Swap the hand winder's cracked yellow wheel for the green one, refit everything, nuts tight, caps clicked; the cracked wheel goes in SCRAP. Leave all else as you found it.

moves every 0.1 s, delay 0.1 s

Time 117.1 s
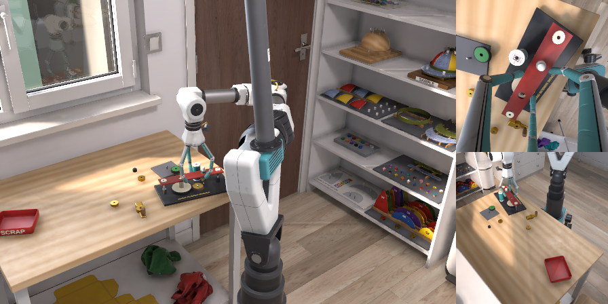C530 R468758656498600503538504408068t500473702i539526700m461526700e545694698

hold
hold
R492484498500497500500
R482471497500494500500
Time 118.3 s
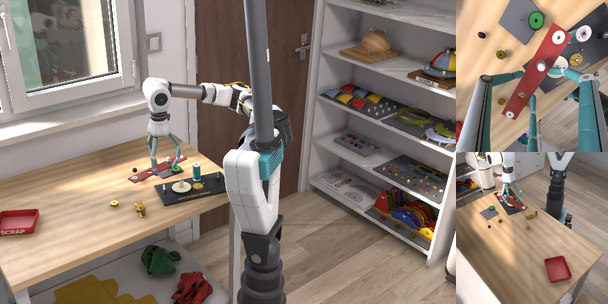C530 R435749654497600503572504431068t500473702i539526700m461526700e514696695

R446523495501480502500
R448525495501480502500
R452527496501482502500
R459529496501485501500
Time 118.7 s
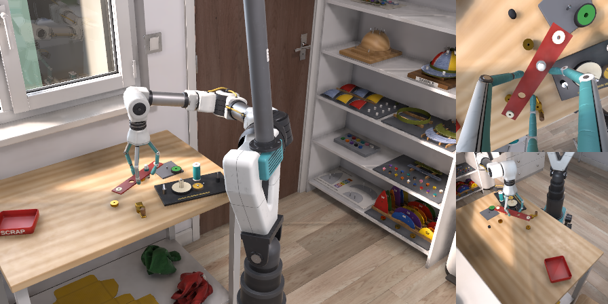C530 R416758653496600502587505451068t500473702i539526700m461526700e499700690

R474525497501490501500
R488519498
R498513499
R501510499
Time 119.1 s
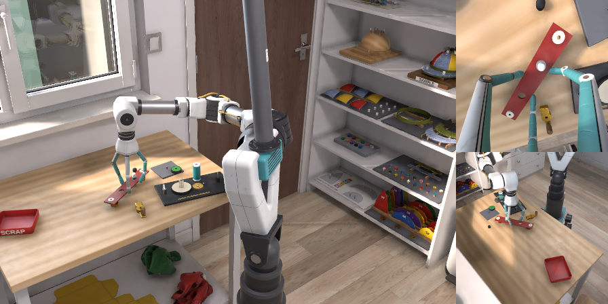C530 R407767652495600502592505461068t500473702i539526700m461526700e492704685

R501507499
hold
R501500499
hold
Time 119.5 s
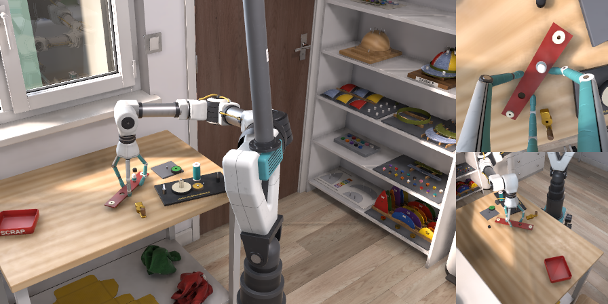C530 R407770652495600502592506461068t500473702i539526700m461526700e492705685

R500499498
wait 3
R501499499t500505499i500497500m500497500
Rt500502500i500499500m500499500
R501499499500500499500t500499500i501500500m499500500
R501499498499500498500t500499500i501501500m499501500
R502499497t500498500i502501500m498501500
